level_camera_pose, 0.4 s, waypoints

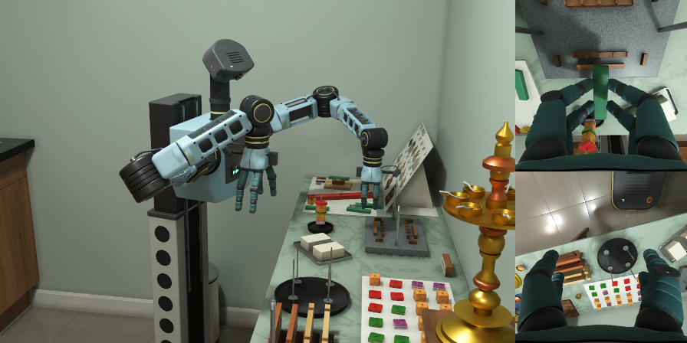R -2 483 1372, 0 100 1, 40 0 92, 112, tips 19 -66 131, 19 66 131, -19 66 131, -19 -66 131. L 367 656 1812, -1 100 0, -20 0 -98, 14, tips 19 14 130, 19 -16 130, -19 -16 130, -19 14 130. Base. Camera 776, 0 29 96, 100 0 0
R499621593500600501540500592112t500500500i500500500m500500500r500500500 L592664703499600500480500402014t500500500i500500500m500500500r500500500 B500500500

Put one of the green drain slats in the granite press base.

R499620594500600500540500592112 L592664704499600500480500402000t500476487i500538474m500538474r500463475 B514477478
